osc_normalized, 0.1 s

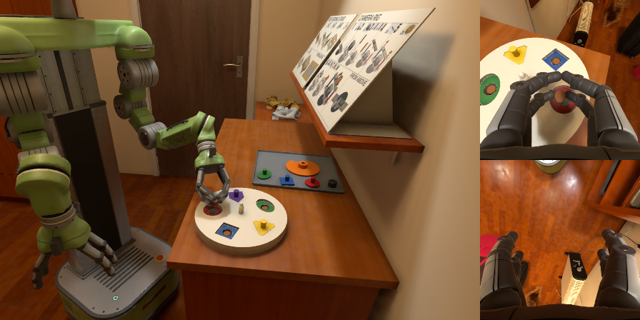R 417 -322 26, 0 0 -100, 70 71 0, 126, tips 18 -74 147, 18 74 147, -18 74 147, -18 -74 147. L 559 27 77, 57 -51 -64, -67 -74 -1, 0, tips 18 9 143, 18 -5 142, -18 -15 145, -18 16 146. Base. Camera 946 -510 551, -44 77 -46, 86 51 3

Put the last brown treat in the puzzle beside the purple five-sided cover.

[0.000, 0.000, 0.000, 0.000, 0.000, 0.000, -1.00, 0.000, 0.000, 0.000, 0.000, 0.000, 0.000, 0.000, 0.000, 0.000, 0.000, 0.000, 0.000, -0.001, -0.009, -0.024, -0.003, 0.008, -0.001, 1.00, 0.000, 0.000, 0.000, 0.000, 0.000, 0.000, 0.000, 0.000, 0.000, 0.000, 0.000, 0.000, 0.000, 0.000, 0.000]
